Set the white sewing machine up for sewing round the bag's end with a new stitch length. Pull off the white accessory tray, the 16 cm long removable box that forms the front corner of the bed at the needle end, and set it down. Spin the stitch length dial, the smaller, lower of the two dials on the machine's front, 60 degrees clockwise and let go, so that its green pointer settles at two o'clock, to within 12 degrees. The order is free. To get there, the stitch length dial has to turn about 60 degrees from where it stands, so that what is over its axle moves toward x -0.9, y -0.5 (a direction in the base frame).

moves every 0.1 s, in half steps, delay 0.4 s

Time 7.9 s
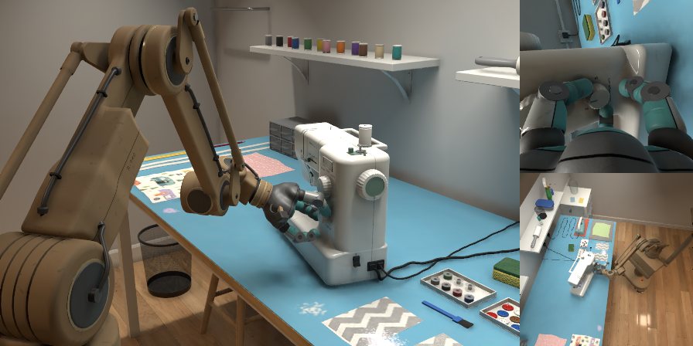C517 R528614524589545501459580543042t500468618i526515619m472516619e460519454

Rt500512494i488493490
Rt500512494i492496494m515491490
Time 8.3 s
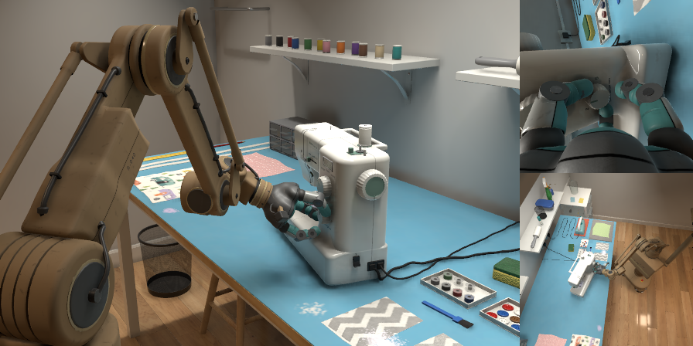C517 R528613524589545501459580543030t500471617i518510615m476514617e460519454

R502502500500502500500
R502502500502502500500
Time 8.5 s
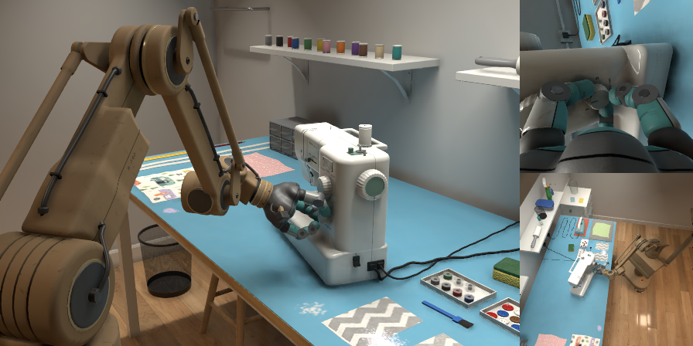C517 R528613524589546501459580543024t500471617i510506609m477513617e460519454

R500502500508502504500
R500502500516500506500i499500499
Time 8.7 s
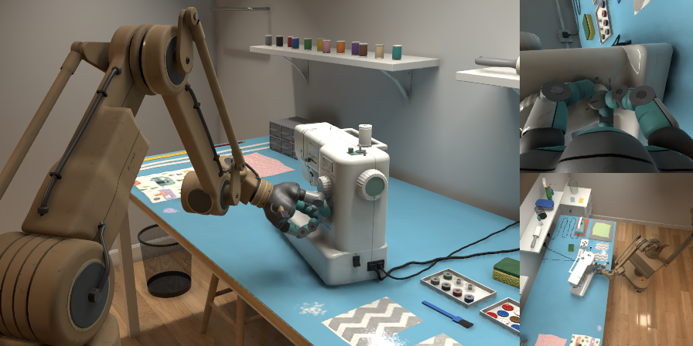C517 R528613524589546501458580543023t500471617i509505608m477513617e460519454

R500502502528500510500
R500502502536502512500
